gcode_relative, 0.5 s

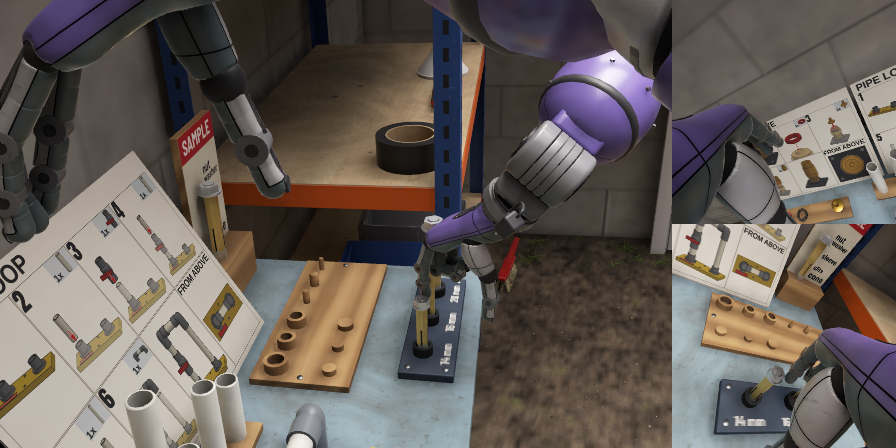R 358 -408 89, 0 0 -100, 71 -70 0, 50, tips 15 2 124, 15 91 125, 6 43 74, -10 40 66. L 603 4 448, 0 0 -100, -100 0 0, 96, tips 15 12 123, 21 -106 124, 4 -106 125, -13 -107 122. Base. Camera 527 356 597, -4 -89 -45, -99 8 -7

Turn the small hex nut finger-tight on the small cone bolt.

T1 G91 G1 X-3.7 Y9.0 Z-0.1 A0.0 B0.0 C0.0 S50.8
